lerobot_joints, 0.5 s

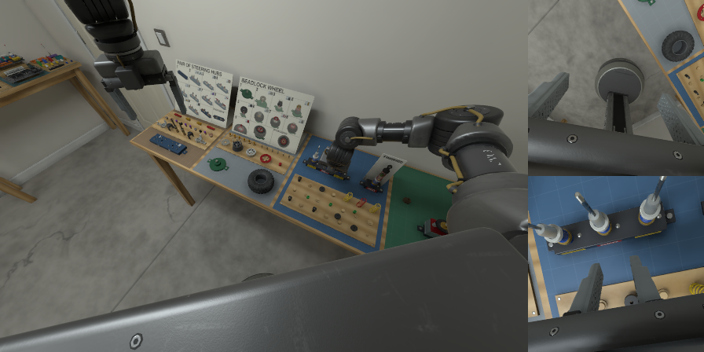R joints 77 47 -105 99 -67 -38 1, 543 -404 95, 34 -28 -90, -64 -77 -1, 35. L joints 130 16 -117 87 -78 39 157, 550 169 460, 0 0 -100, 0 -100 0, 110. Torso joints 902. Base. Camera 121 -14 722, 57 -11 -81, -20 -98 0
{"right_j1.pos": 77.5, "right_j2.pos": 47.1, "right_j3.pos": -105.4, "right_j4.pos": 99.5, "right_j5.pos": -66.8, "right_j6.pos": -38.4, "right_j7.pos": 0.5, "right_grip.pos": 31, "left_j1.pos": 129.7, "left_j2.pos": 15.7, "left_j3.pos": -117.1, "left_j4.pos": 87.3, "left_j5.pos": -77.6, "left_j6.pos": 38.7, "left_j7.pos": 156.6, "left_grip.pos": 100, "t1.pos": 902.4, "forward.pos": 0.0, "left.pos": 0.0, "turn_left.pos": 0.0}

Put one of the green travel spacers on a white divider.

{"right_j1.pos": 76.1, "right_j2.pos": 46.5, "right_j3.pos": -115.5, "right_j4.pos": 118.8, "right_j5.pos": -73.6, "right_j6.pos": -49.2, "right_j7.pos": 24.8, "right_grip.pos": 31, "left_j1.pos": 129.6, "left_j2.pos": 15.7, "left_j3.pos": -117.1, "left_j4.pos": 87.4, "left_j5.pos": -77.5, "left_j6.pos": 38.6, "left_j7.pos": 156.7, "left_grip.pos": 100, "t1.pos": 903.2, "forward.pos": 0.0, "left.pos": 0.0, "turn_left.pos": 0.0}
